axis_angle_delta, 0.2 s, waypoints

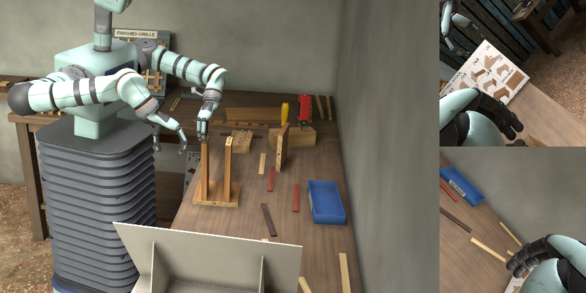R 521 -390 323, 0 0 -100, 97 26 0, 45, tips 13 10 104, 18 68 106, 4 68 105. L 496 -122 251, 2 -8 -100, -17 98 -8, 9, tips 11 -33 101, 18 -54 105, 4 -54 105. Base. Camera 1132 -1480 893, -36 84 -41, 92 40 2

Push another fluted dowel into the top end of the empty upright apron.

right position: 0.2 -0.1 -0.1; rotation: 0.58 0.78 0.23 0.1; gripper: 4.4; index: 0.0 0.0 0.0; middle: 0.0 0.0 0.0
left position: 0.1 -0.1 -1.4; rotation: 0.43 0.89 -0.13 0.3; gripper: 2.2; thumb: 0.4 1.4 0.4; index: 0.0 0.0 0.0; middle: 0.0 0.0 0.0
base: 0.0 0.0 0.0
